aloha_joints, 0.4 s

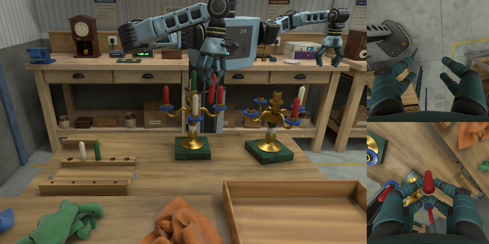R joints 94 71 -71 122 -84 112 -56, 390 -299 348, 6 -13 -99, 29 -95 14, 14, tips 18 -14 130, 19 17 131, -19 7 128, -19 -5 127. L joints 75 121 -63 126 -76 97 63, 261 471 312, 0 0 -100, 57 82 0, 52, tips 19 34 131, 19 -34 131, -19 -34 131, -19 34 131. Torso joints 720. Base. Camera 1092 -750 574, -81 41 -42, 45 89 1
[1.310, 2.111, -1.105, 2.203, -1.322, 1.685, 1.099, 0.47, 0.019, 0.034, 0.131, 0.019, -0.034, 0.131, -0.019, -0.034, 0.131, -0.019, 0.034, 0.131, 1.641, 1.233, -1.245, 2.134, -1.467, 1.958, -0.971, 0.13, 0.018, -0.014, 0.130, 0.019, 0.017, 0.131, -0.019, 0.007, 0.128, -0.019, -0.005, 0.127, 0.720, 0.000, 0.000, 0.000]

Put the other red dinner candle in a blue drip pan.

[1.311, 2.113, -1.107, 2.203, -1.321, 1.683, 1.097, 0.47, 0.019, 0.034, 0.131, 0.019, -0.034, 0.131, -0.019, -0.034, 0.131, -0.019, 0.035, 0.131, 2.001, 0.873, -1.481, 2.182, -1.201, 1.872, -0.549, 0.00, 0.018, -0.003, 0.126, 0.019, 0.000, 0.125, -0.019, 0.000, 0.125, -0.019, 0.002, 0.124, 0.720, 0.000, 0.000, 0.000]
